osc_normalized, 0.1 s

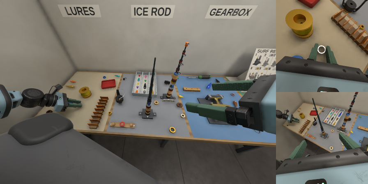R 414 -50 332, 38 68 -63, 87 -49 0, 110. L 362 538 19, 59 -35 -72, -51 -86 0, 26. Base. Head 26 46. Camera 203 35 504, 63 30 -72, 44 -90 0

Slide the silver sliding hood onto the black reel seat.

[0.000, 0.000, 0.000, 0.000, 0.000, 0.000, -0.99, 0.000, 0.000, 0.022, 0.000, 0.000, 0.000, 0.60, 0.000, 0.000, 0.000, 0.000, 0.000]
